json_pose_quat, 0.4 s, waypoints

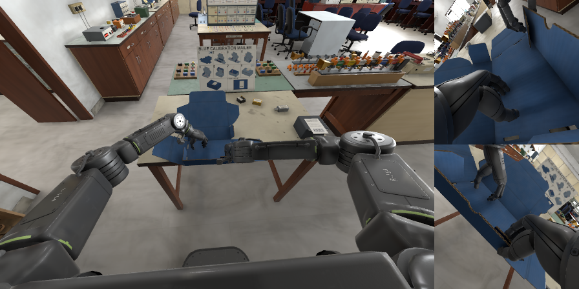R 495 -84 48, 0 0 -100, 99 13 0, 11, tips 13 27 105, 18 51 105, 3 49 105, -10 46 103, -23 48 92. L 601 56 17, -2 9 -100, -27 96 9, 40, tips 13 -13 105, 18 -66 105, 3 -66 105, -11 -66 102, -23 -68 91. Base. Head -4 50. Camera 127 -6 593, 64 -4 -77, -7 -100 0
{"right": {"position": [0.495, -0.084, 0.048], "rotation": [0.001, -0.659, -0.752, -0.002], "gripper": 0.011, "thumb": [0.013, 0.027, 0.105], "index": [0.018, 0.051, 0.105], "middle": [0.003, 0.049, 0.105], "ring": [-0.010, 0.046, 0.103], "little": [-0.023, 0.048, 0.092]}, "left": {"position": [0.601, 0.056, 0.017], "rotation": [0.006, 0.135, -0.990, -0.045], "gripper": 0.040, "thumb": [0.013, -0.013, 0.105], "index": [0.018, -0.066, 0.105], "middle": [0.003, -0.066, 0.105], "ring": [-0.011, -0.066, 0.102], "little": [-0.023, -0.068, 0.091]}, "base": [0.000, 0.000, 0.000], "head": [-0.069, 0.872]}

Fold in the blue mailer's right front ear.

{"right": {"position": [0.499, -0.094, 0.095], "rotation": [-0.013, -0.662, -0.750, -0.012], "gripper": 0.014, "thumb": [0.013, 0.024, 0.104], "index": [0.018, 0.053, 0.105], "middle": [0.003, 0.051, 0.105], "ring": [-0.010, 0.048, 0.103], "little": [-0.023, 0.050, 0.092]}, "left": {"position": [0.600, 0.059, 0.007], "rotation": [0.009, 0.136, -0.989, -0.056], "gripper": 0.045, "index": [0.019, -0.076, 0.106], "middle": [0.003, -0.065, 0.106]}}
